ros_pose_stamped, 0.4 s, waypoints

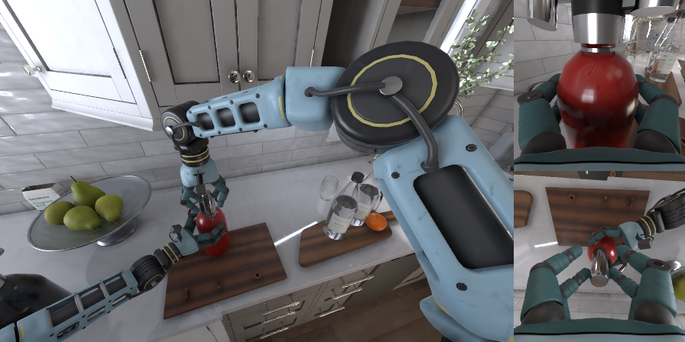R 485 22 322, 1 -1 -100, -6 100 -1, 44, tips 18 -30 131, 19 30 131, -19 21 129, -19 -21 128. L 545 31 163, 57 -82 0, -82 -57 0, 88, tips 19 50 132, 19 -55 131, -19 -58 131, -19 53 132. Base. Camera 139 -21 664, 77 -21 -60, -26 -97 0
right_pose: {position: {x: 0.4853, y: 0.0223, z: 0.3223}, orientation: {x: -0.030, y: 1.000, z: -0.005, w: 0.005}}
right_gripper: {position: 0.0445}
right_thumb: {thumb_x: 0.0183, thumb_y: -0.0304, thumb_z: 0.1309}
right_index: {index_x: 0.0186, index_y: 0.0303, index_z: 0.1310}
right_middle: {middle_x: -0.0186, middle_y: 0.0208, middle_z: 0.1287}
right_ring: {ring_x: -0.0186, ring_y: -0.0211, ring_z: 0.1284}
left_pose: {position: {x: 0.5454, y: 0.0306, z: 0.1628}, orientation: {x: 0.626, y: -0.325, z: 0.628, w: 0.329}}
left_gripper: {position: 0.0883}
left_thumb: {thumb_x: 0.0186, thumb_y: 0.0500, thumb_z: 0.1316}
left_index: {index_x: 0.0186, index_y: -0.0545, index_z: 0.1315}
left_middle: {middle_x: -0.0186, middle_y: -0.0575, middle_z: 0.1311}
left_ring: {ring_x: -0.0186, ring_y: 0.0530, ring_z: 0.1316}
base: {forward: 0.0000, left: 0.0000, turn_left: 0.000}

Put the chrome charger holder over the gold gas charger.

right_pose: {position: {x: 0.4871, y: 0.0173, z: 0.3245}, orientation: {x: -0.164, y: 0.986, z: 0.001, w: 0.000}}
right_gripper: {position: 0.0447}
right_thumb: {thumb_x: 0.0183, thumb_y: -0.0305, thumb_z: 0.1309}
right_index: {index_x: 0.0186, index_y: 0.0304, index_z: 0.1308}
right_middle: {middle_x: -0.0186, middle_y: 0.0271, middle_z: 0.1302}
right_ring: {ring_x: -0.0186, ring_y: -0.0275, ring_z: 0.1303}
left_pose: {position: {x: 0.5454, y: 0.0309, z: 0.1626}, orientation: {x: 0.626, y: -0.326, z: 0.628, w: 0.327}}
left_gripper: {position: 0.0736}
left_thumb: {thumb_x: 0.0186, thumb_y: 0.0194, thumb_z: 0.1305}
left_index: {index_x: 0.0206, index_y: -0.0086, index_z: 0.1265}
left_middle: {middle_x: -0.0166, middle_y: -0.0146, middle_z: 0.1301}
left_ring: {ring_x: -0.0166, ring_y: 0.0140, ring_z: 0.1286}
base: {forward: -0.0002, left: 0.0000, turn_left: 0.000}
